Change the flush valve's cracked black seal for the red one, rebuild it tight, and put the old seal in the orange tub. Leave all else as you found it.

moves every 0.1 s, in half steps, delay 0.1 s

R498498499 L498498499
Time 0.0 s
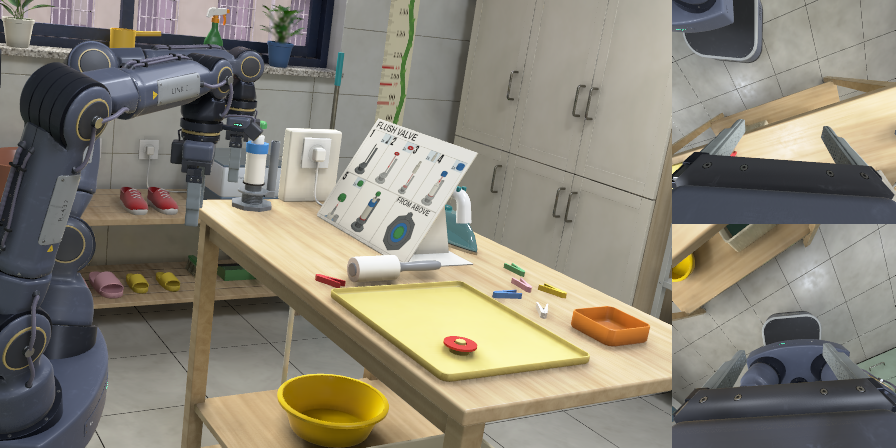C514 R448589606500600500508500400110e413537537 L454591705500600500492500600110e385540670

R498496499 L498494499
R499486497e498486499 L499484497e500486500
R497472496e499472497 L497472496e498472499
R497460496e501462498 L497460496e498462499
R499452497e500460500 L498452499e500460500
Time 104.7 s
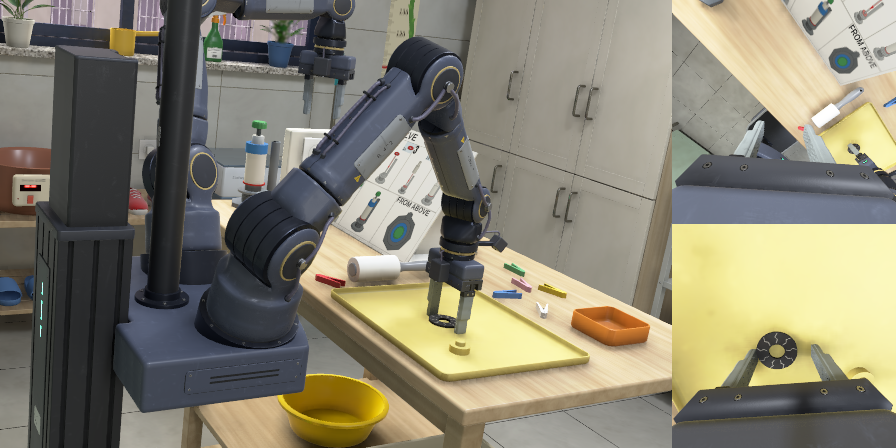C514 R565632627500600500549500413077e533516583 L497555715500600500595500470056e427503680

R499498497
hold
hold
hold
hold
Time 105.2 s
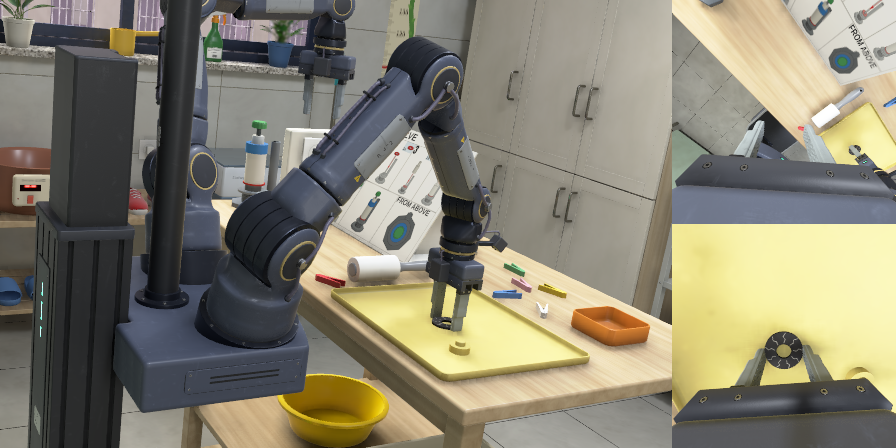C514 R565632627500600500549500413052e533516583 L497555715500600500595500470056e427503680

hold
R498498499500500500493
R498498499500500500504
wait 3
R501500498
hold
hold
R498474499500500500490
R503448499
R517432502502500496500
R538434505503500495500
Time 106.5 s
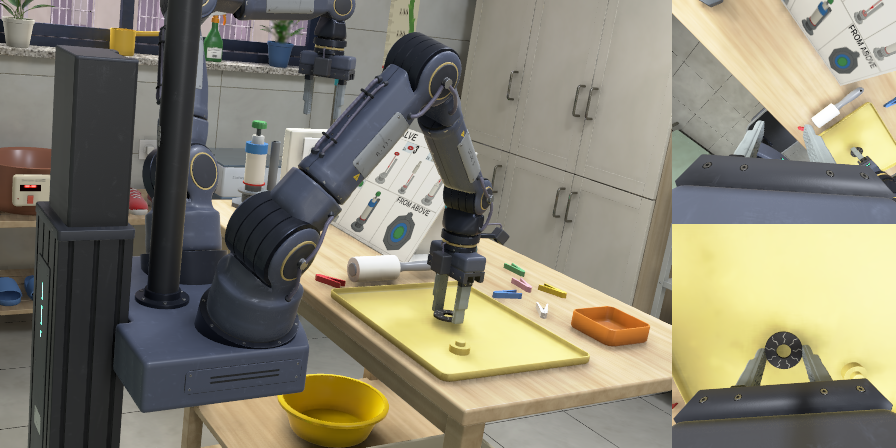C514 R565626627500600500549500413052e531514581 L497555715500600500595500470056e427503680

R565456508504500491500
R592476513506500487500
R603490514507500486500
R605494515510500485500
R603498514510500485500
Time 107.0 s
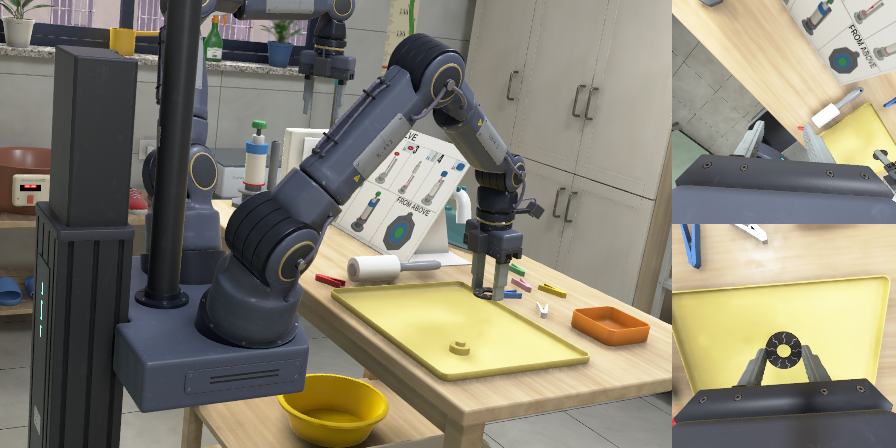C514 R585616630509599505549500413050e534516579 L497555715500600500595500470056e427503680

R606498515508500484500
R606496515508502484500
R605496515509502482500
R605496515509500482500
R605496515508500484500
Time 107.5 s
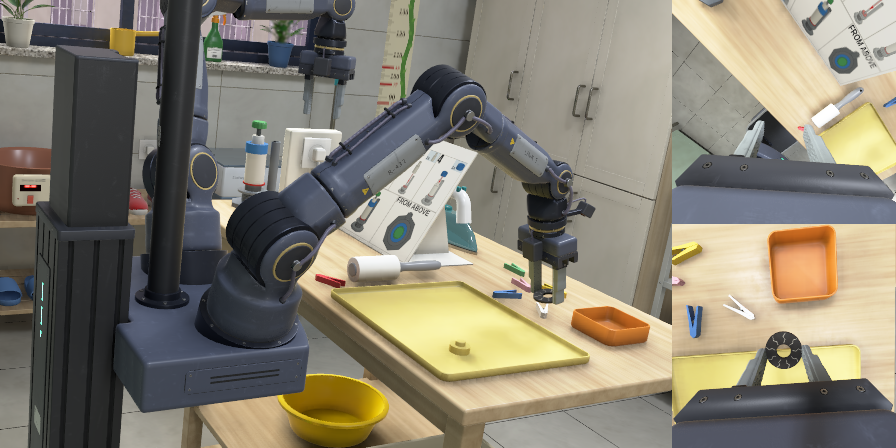C514 R614615635523597512548500412050e544527583 L497555715500600500595500470056e427503680

R606496515510500485500
R598498514510500485500
R573498510506500487500
R546496507504500491500
R525496504
